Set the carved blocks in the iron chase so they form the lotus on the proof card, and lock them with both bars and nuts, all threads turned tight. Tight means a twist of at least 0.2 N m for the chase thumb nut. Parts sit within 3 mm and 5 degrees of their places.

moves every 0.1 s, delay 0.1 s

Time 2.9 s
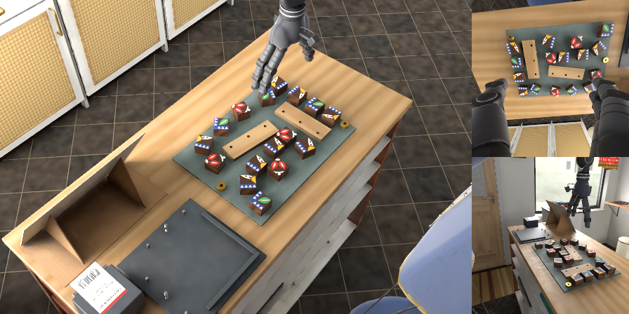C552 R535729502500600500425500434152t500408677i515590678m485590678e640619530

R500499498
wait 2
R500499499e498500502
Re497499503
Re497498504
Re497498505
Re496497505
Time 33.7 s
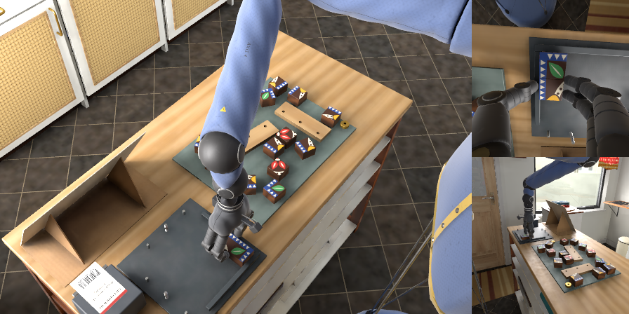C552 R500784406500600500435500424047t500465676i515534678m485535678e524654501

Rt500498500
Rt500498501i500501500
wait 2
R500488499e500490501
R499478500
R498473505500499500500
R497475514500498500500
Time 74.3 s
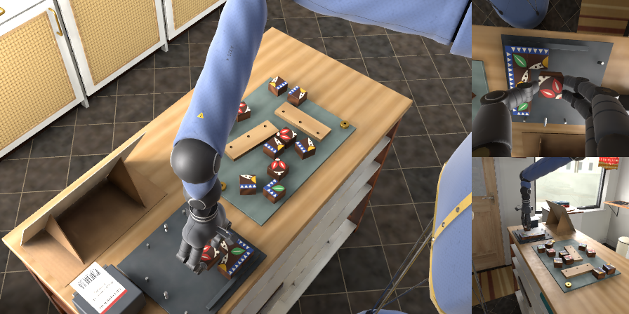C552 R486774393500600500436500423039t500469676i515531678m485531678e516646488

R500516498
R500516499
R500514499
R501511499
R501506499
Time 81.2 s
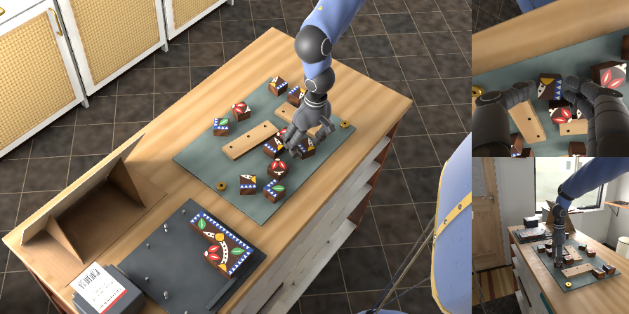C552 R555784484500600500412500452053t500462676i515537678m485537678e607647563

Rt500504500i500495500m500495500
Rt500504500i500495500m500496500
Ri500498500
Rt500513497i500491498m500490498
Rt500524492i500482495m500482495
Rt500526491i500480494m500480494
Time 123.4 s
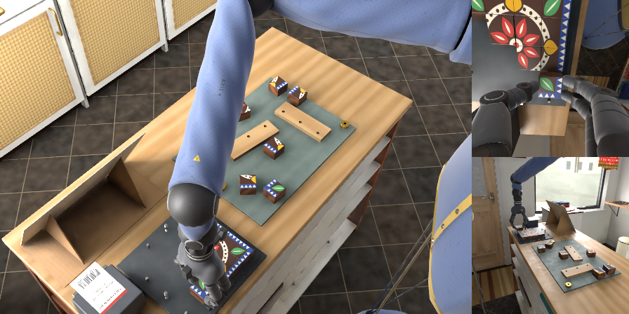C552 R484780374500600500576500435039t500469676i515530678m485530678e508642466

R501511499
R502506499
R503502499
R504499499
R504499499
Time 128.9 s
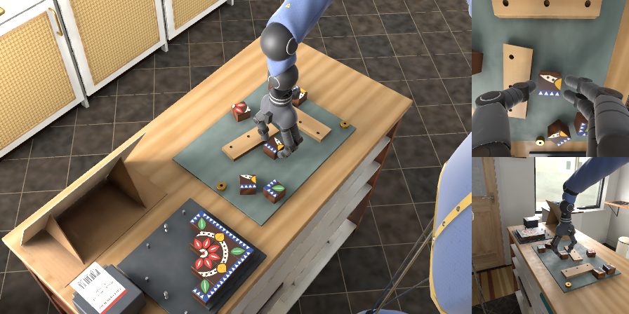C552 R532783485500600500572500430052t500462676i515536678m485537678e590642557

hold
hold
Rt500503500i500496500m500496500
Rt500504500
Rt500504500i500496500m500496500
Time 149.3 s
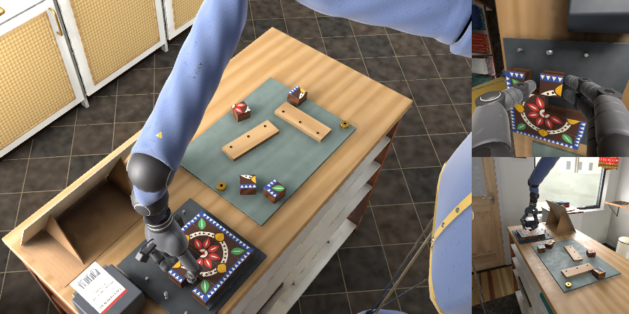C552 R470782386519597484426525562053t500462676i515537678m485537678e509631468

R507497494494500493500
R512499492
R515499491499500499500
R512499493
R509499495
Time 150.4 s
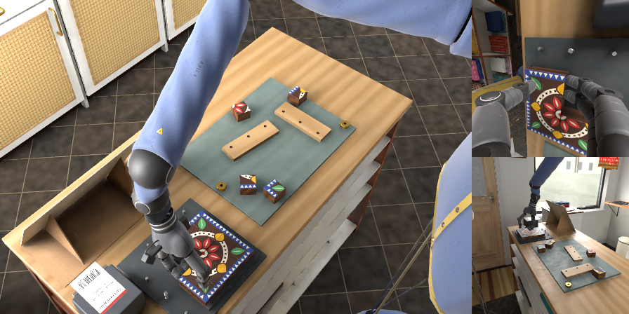C552 R477781382528593477429537560053t500462676i515537678m485537678e510635472

hold
hold
R502500498
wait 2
R501499499
hold
R501498499i500499500
R500493499502500502500
R499488500505501505500
R500485499509500511500
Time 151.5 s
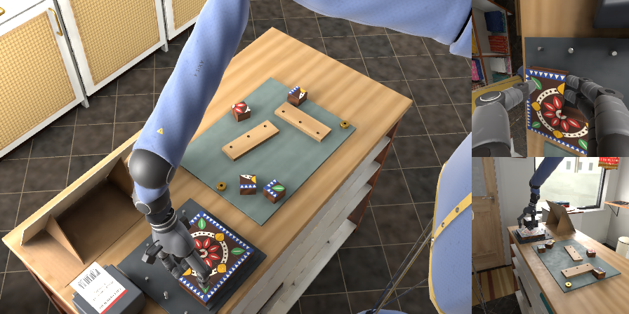C552 R477780382527594478428535560053t500462676i515537678m485537678e510634472

R502484498513500516500
R504486502514502516500
R505488510513505514500
R507493525508511508500e504486505
R510498540503517503500
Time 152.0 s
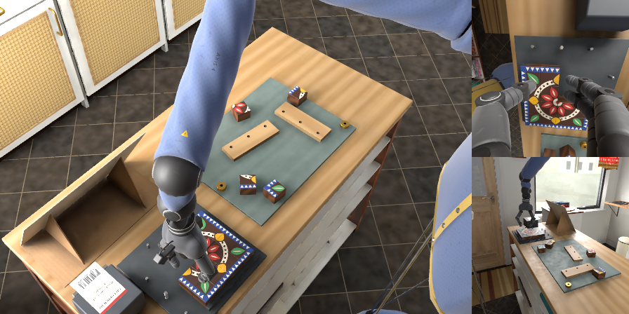C552 R477774384505600495425507566053t500462676i515537678m485537678e510621466

R512499552501521501500
R514499556500523500500
R515499557500523499500
R515499557500523499500
R514499555501524500500e527502548
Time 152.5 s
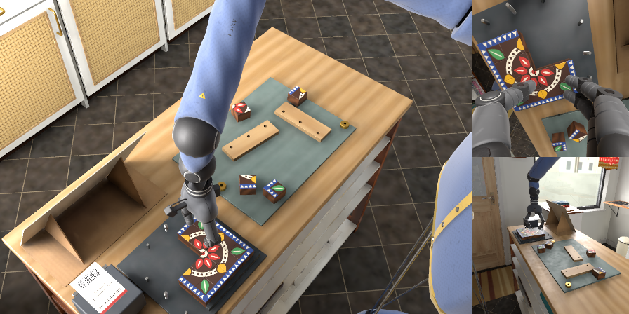C552 R484773412500600499456500590053t500462676i515537678m485537678e520620490

R514499556501524500500e529501546
R514499556500523499500e532502546
R514499557500523499500
R513499557500524500500
R514499557501524500500
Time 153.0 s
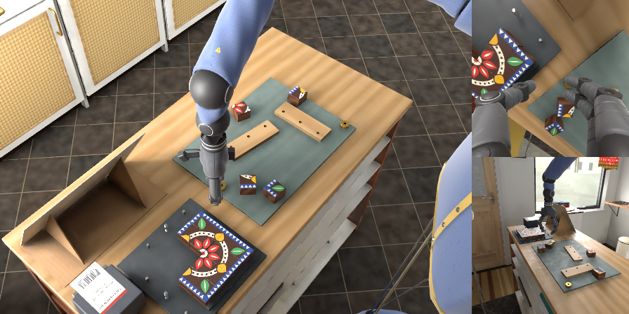C552 R490773439500600499494501600053t500461676i515537678m485537678e537620515

R514499557501524500500e537503537
R514499556501523500500e539502536
R514498556500523500500e541505535
R514498557500523500500e541506532
R514498557501523500500e541504529
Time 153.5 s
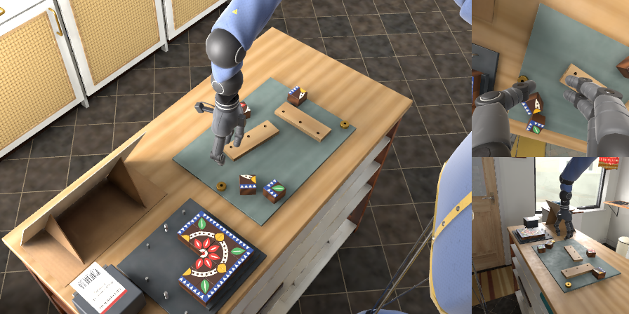C552 R497773471500600499538501592053t500461676i515537678m485537678e559622537

R514499557501524500500e541506527
R514499556500524500500e541506525
R513498555500523500500e539508522
R512499551501521499500e542523524
R511500543501518499500e540535522
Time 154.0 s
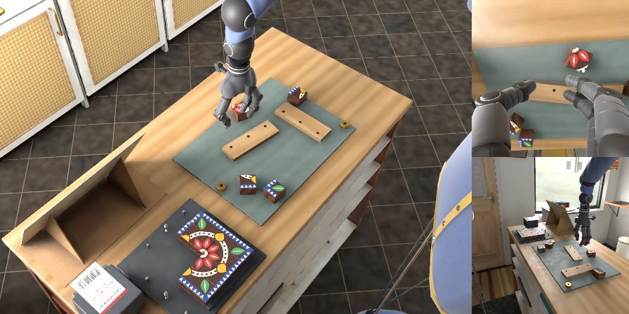C552 R504773502500600499574501567053t500462676i515537678m485537678e582624552

R509506529501513500500e529534515
R505510515501507500500e516529508
R501507505
R500503501501501500500
hold
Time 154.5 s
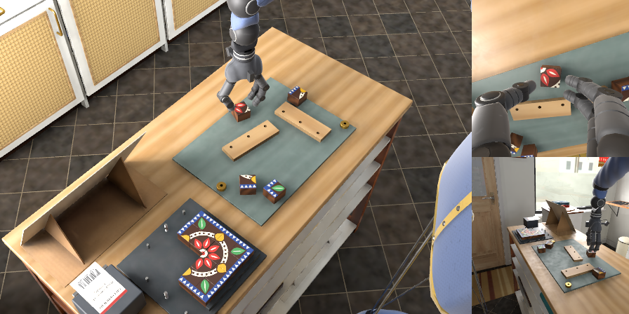C552 R509777520500600499588500547053t500461676i515537678m485537678e595638559

hold
hold
hold
hold
hold
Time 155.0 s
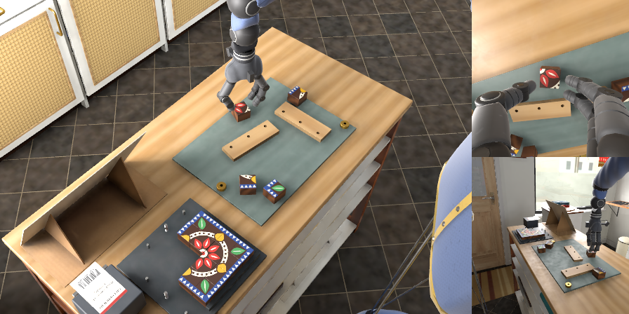C552 R509777520500600500589500546053t500461676i515537678m485537678e595638559

hold
R500498498
hold
hold
hold
R500506499
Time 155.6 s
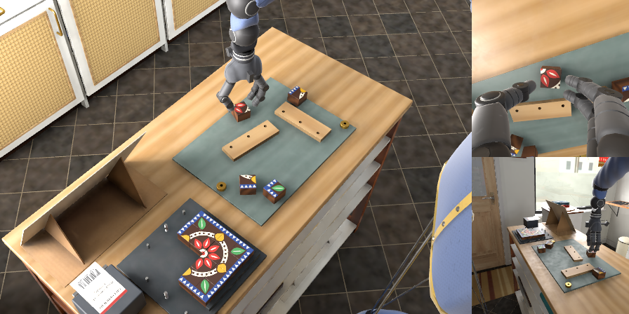C552 R508777520500600500589500546053t500461676i515537678m485537678e595638559

R500514499
R500516499
R500513499
R501507498
hold
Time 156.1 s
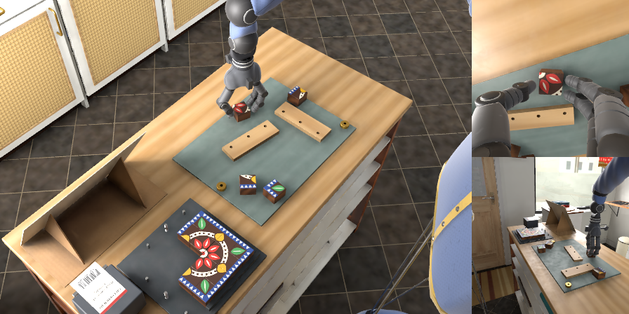C552 R508784520501600500589500546053t500461676i515537678m485537678e593642558

hold
R500498499t500504500i500496500m500496500
Ri500495500m500495500
Rt500504500i500495500m500495500
Rt500504500i500495500m500495500
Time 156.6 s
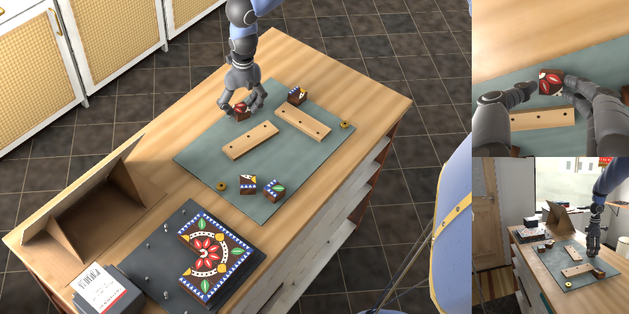C552 R508784520500600500589500546046t500465676i515533678m485533678e593642558

Ri500497500m500498500
Rt500513497i500490498m500491498
Rt500523492i500482495m500483495
Rt500525491i500480494m500480494
Rt500522492i500481494m500481494
Rt500519494i500483495m500484495
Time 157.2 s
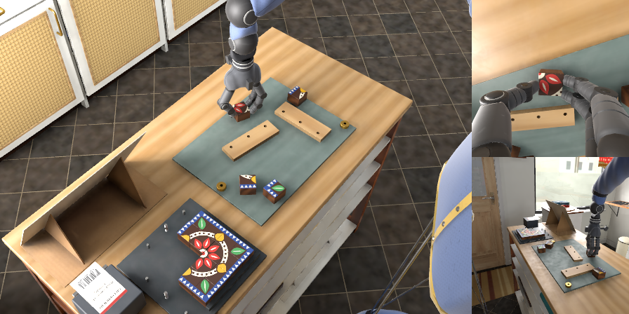C552 R508785520500600500589500546039t500469676i515530678m485530678e593642558

Rt500517495i500485496m500485496
Rt500516496i500486496m500486497
Rt500515496i500487496m500487497
R501497498t500514496i500488497m500488497
R501489499t500513496i500489497m500489497
R501479499m500490497
R500469497500501500500t500512497
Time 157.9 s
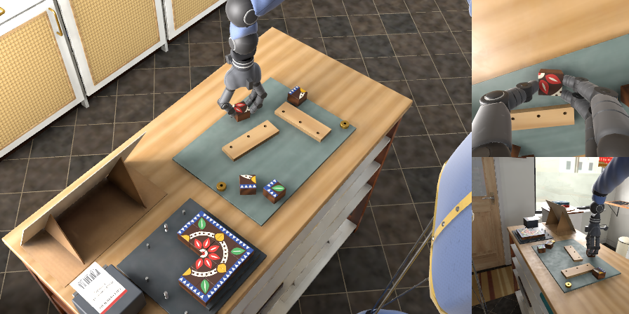C552 R508784520500600500589500546039t500468676i515530678m485530678e593642558

R499465493500503500500i500490498e504486501
R496473484500509500500m500490498e494489497
R492485472500516500500
R488495460500523499500i500490497m500491498
R486497452500529499500t500511497
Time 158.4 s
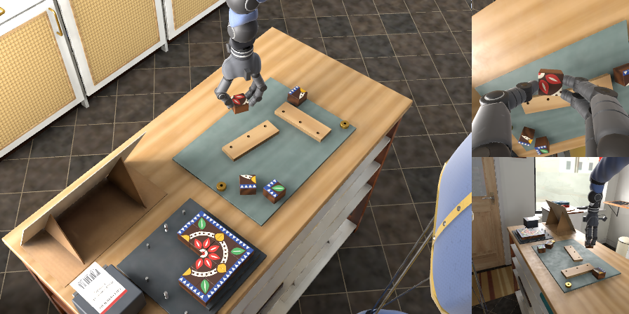C552 R507770515499600500593501537040t500468676i515530678m485530678e593636558

R485499448500531500500i500491497e467508486
R485498449500531500500i500491498m500492498e466508484
R486498447499532500500
R486499447499532500500m500491498e466511481
R485499447500532500500e463509478
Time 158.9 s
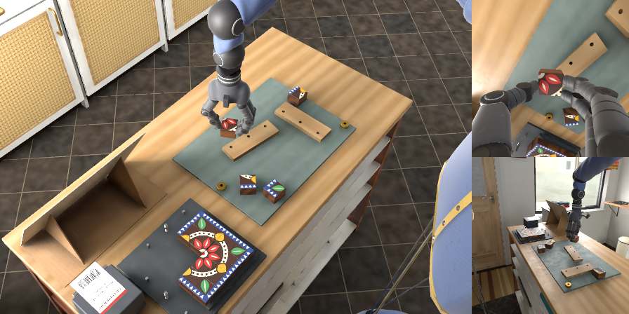C552 R498770487500600500597500478040t500468676i515530678m485530678e574640549

R484498447500532500500e463510476
R484498447500532500500e465511475
R485498448499532500500e466512474
R486499448499531500500e466510472
R485499447500532501500e462498467
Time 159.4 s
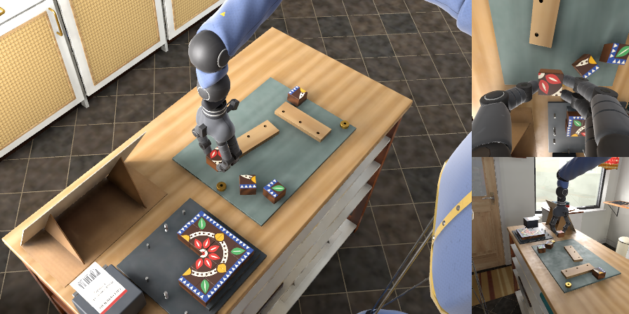C552 R489770460500600500568500427040t500468676i515530678m485530678e554645536

R485498447500532501500e463496465
R485497448500532500500e466505465
R485499448499532500500
R485499447499532500500e467496460
R485498449500531500500
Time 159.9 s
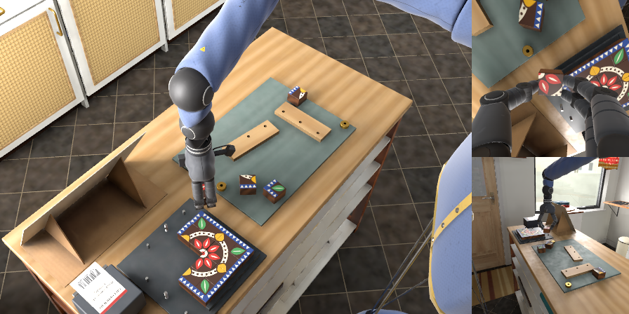C552 R481770431500600500514500401040t500468676i515530678m485530678e535647516

R485498447500532501500e470502458
R487501448500532500500e472500457
R485497450500531500500e474498456
R486497454499528501500
R491502462499523501500e486514472
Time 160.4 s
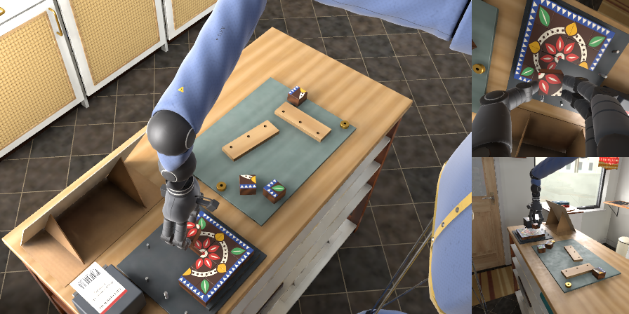C552 R472769404500600500457501410040t500468676i515530678m485530678e519644492

R494507475500515501500e489512477
R497511486500508500500
R499508494
R500502497
R500499499500500501500
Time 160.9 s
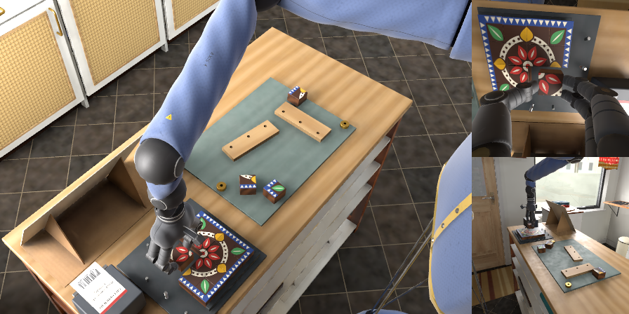C552 R469774392501600500435500424040t500468676i515530678m485530678e514649482

R501499499
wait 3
R501499499
hold
hold
R501499499
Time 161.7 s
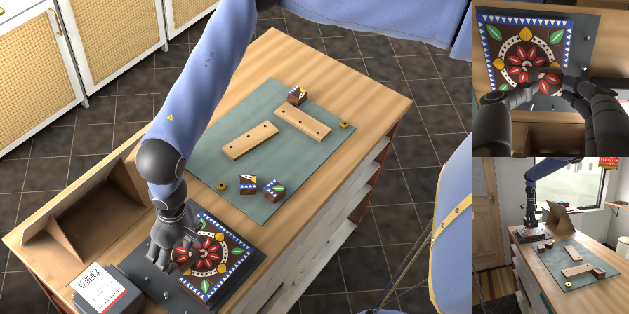C552 R469774393500600500435500424040t500468676i515530678m485530678e514650482

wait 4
R500505498
R500512498
R500517498
R500517499
R501514499
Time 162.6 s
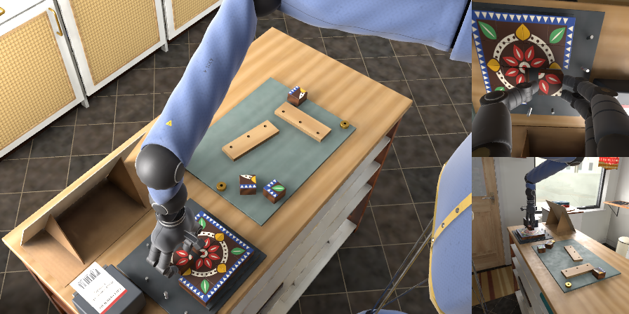C552 R469779392500600500435500424040t500468676i515530678m485530678e514653482

R501510499
R501506499
Rt500508498i500493498m500494498
R500500499t500503500i500498500m500498500
R500499498501501499500t500499500i500501500m500501500e498497495
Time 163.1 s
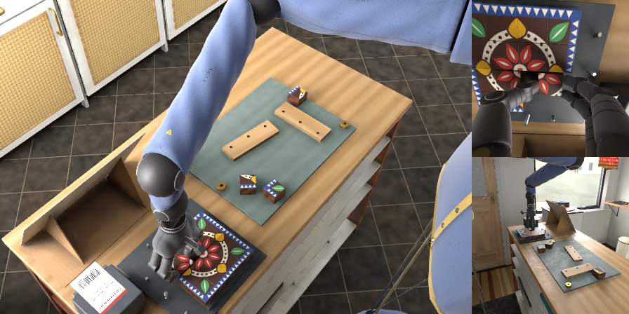C552 R469784392500600500435500424040t500468676i515530678m485530678e514657481

R499498497505500495500t500498500i500502500m500502500e488485473
R499496496510500492500t500497500i500503500m500503500e481477453
R499495495513500490500t500496500i500504500m500504500e480473440
R500494497513500489500t500496500i500505500m500504500e481475436
R501494499513500489500e484480435
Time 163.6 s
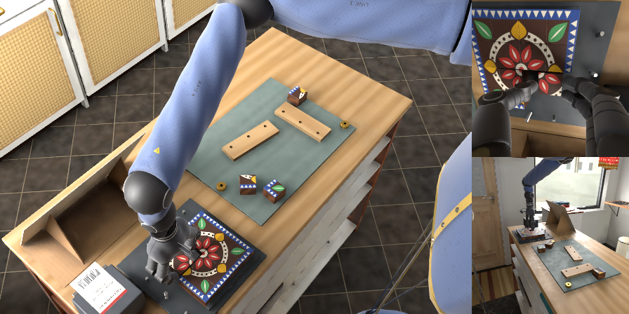C552 R469783392510599512436515425047t500464677i515534678m485534678e508648464

R503494501513500490500t500499500m500502500e489484437
R507496504508500494500e494485459
R510497508503500498500e499484487
R511497511e501489500
R513501509e501497508
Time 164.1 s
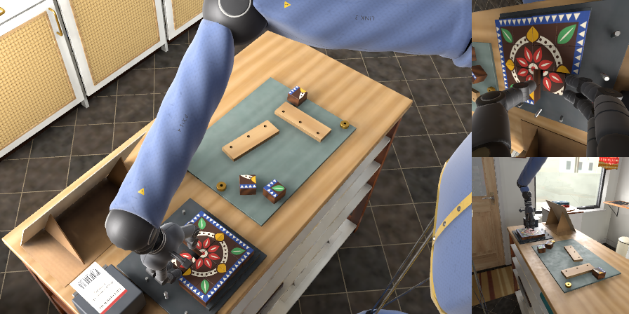C552 R470781394523593527439536429053t500462677i515537678m485537678e504636442

R507496506e501498507
R506499503
R505500501
R502498501
hold
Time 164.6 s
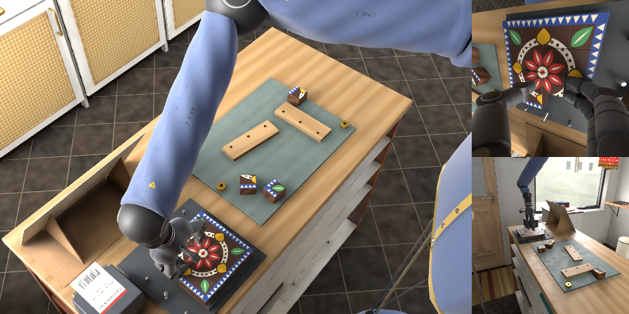C552 R475781397523593527439536429053t500462677i515538678m485537678e504635446

hold
R500493498498500502500i500499500
R499487497495500504500
R500485500490500509500e509478538
R502486502485500513500e515479557
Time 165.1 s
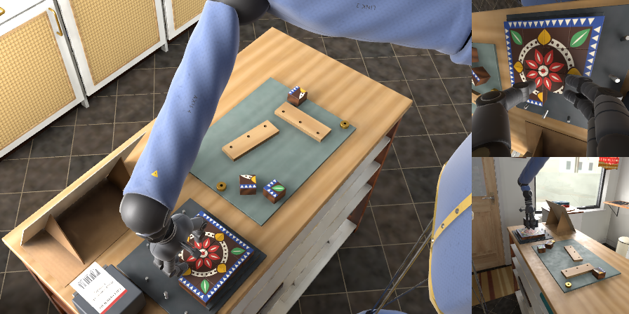C552 R474778397519596522438529427053t500462677i515537678m485537678e505633450

R506486507484500514500e521487571
R509488514485500512500e525495573
R516492527490501507500e525498564
R523496538e524496553
R527499546e525495549
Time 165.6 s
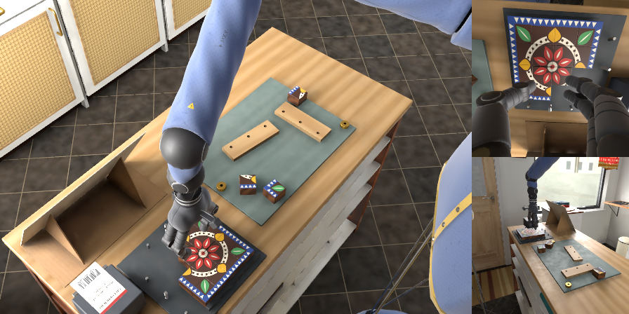C552 R478773403501600501435501424053t500462677i515537678m485537678e515625482

R530499550e528496550
R530499552500500500500e531495550
R531499554e534497550
R531499554e536497548
R530499552e536496543
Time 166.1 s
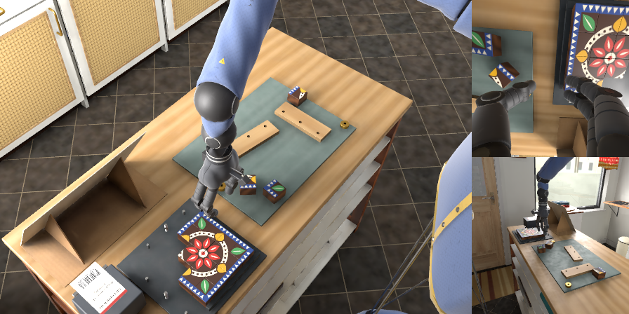C552 R493773431500600500435500424053t500462677i515537678m485537678e531622509

R530500552501501499500e539496543
R530499552e542497542
R530499552e544497540
R530498552e547497539
R531498553500501500500e551498538
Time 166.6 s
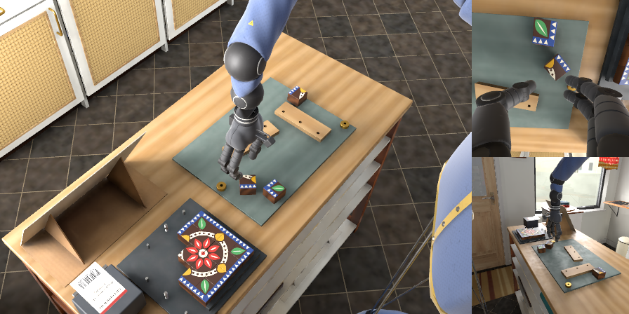C552 R511773463500600500434500425053t500462677i515537678m485537678e553619532

R531499552e552499535
R531499553e553501532
R530499553e554502529
R530498553e557503527
R531499552e557504524
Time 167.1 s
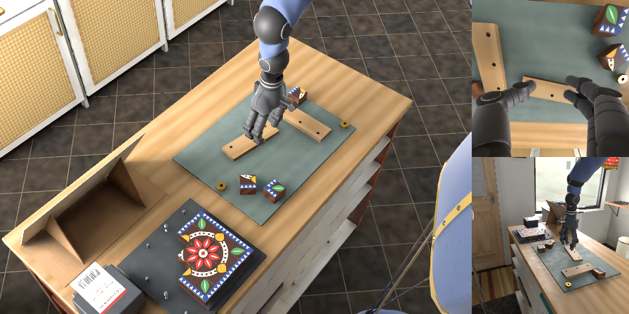C552 R527773492500600499434499425053t500462677i515537678m485537678e583618551

R531499552501501500500
R530498552
R531499553e558508515
R530498552e557512512
R527498548e561526512
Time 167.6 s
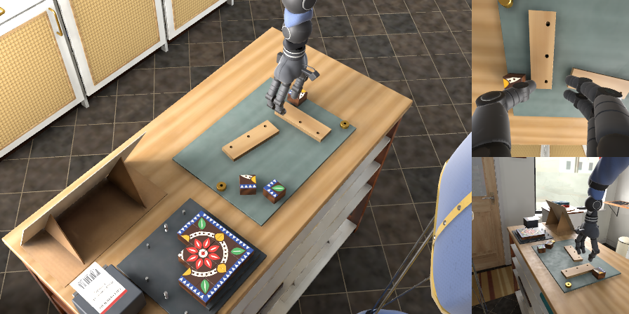C552 R542773518499600499433499426053t500462677i515537678m485537678e616621563

R525500542501501499500e558536510
R518505529e537533505
R509509515e516521502
R503508505e506514501
R501504501e505509501
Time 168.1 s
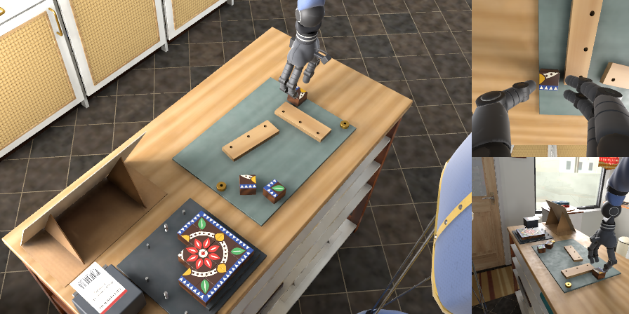C552 R553776538500600499432499426053t500462677i515537678m485537678e641634567

Re502508500
hold
hold
hold
hold
